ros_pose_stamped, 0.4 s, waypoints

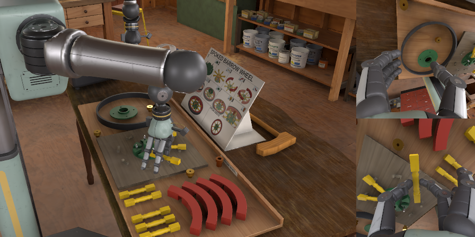R 381 -204 863, 2 -2 -100, -79 -62 0, 12, tips 0 -15 145, 23 88 139, 0 15 147, -23 90 139. L 476 409 957, -7 -23 -97, 6 -97 23, 64, tips 0 42 145, 23 -39 147, 0 -39 147, -23 -39 147. Base. Camera 20 -1168 1587, 34 80 -49, 92 -40 0
right_pose: {position: {x: 0.3808, y: -0.2039, z: 0.8630}, orientation: {x: 0.900, y: -0.436, z: 0.012, w: 0.003}}
right_gripper: {position: 0.0116}
right_thumb: {thumb_x: 0.0000, thumb_y: -0.0146, thumb_z: 0.1447}
right_index: {index_x: 0.0230, index_y: 0.0885, index_z: 0.1394}
right_middle: {middle_x: 0.0000, middle_y: 0.0147, middle_z: 0.1471}
right_ring: {ring_x: -0.0230, ring_y: 0.0902, ring_z: 0.1391}
left_pose: {position: {x: 0.4762, y: 0.4094, z: 0.9570}, orientation: {x: 0.992, y: 0.024, z: -0.040, w: 0.115}}
left_gripper: {position: 0.0638}
left_thumb: {thumb_x: 0.0000, thumb_y: 0.0421, thumb_z: 0.1450}
left_index: {index_x: 0.0230, index_y: -0.0394, index_z: 0.1467}
left_middle: {middle_x: 0.0000, middle_y: -0.0394, middle_z: 0.1467}
left_ring: {ring_x: -0.0230, ring_y: -0.0394, ring_z: 0.1467}
base: {forward: 0.0000, left: 0.0000, turn_left: 0.000}

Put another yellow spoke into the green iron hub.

right_pose: {position: {x: 0.4092, y: -0.1306, z: 0.8409}, orientation: {x: 0.840, y: -0.543, z: 0.013, w: -0.003}}
right_gripper: {position: 0.0000}
right_thumb: {thumb_x: 0.0000, thumb_y: -0.0110, thumb_z: 0.1432}
right_index: {index_x: 0.0230, index_y: 0.0891, index_z: 0.1394}
right_middle: {middle_x: 0.0000, middle_y: 0.0078, middle_z: 0.1447}
right_ring: {ring_x: -0.0230, ring_y: 0.0949, ring_z: 0.1353}
left_pose: {position: {x: 0.4760, y: 0.4100, z: 0.9572}, orientation: {x: 0.992, y: 0.023, z: -0.039, w: 0.116}}
left_gripper: {position: 0.0644}
left_thumb: {thumb_x: 0.0000, thumb_y: 0.0417, thumb_z: 0.1450}
left_index: {index_x: 0.0230, index_y: -0.0394, index_z: 0.1469}
left_middle: {middle_x: 0.0000, middle_y: -0.0394, middle_z: 0.1469}
left_ring: {ring_x: -0.0230, ring_y: -0.0394, ring_z: 0.1469}
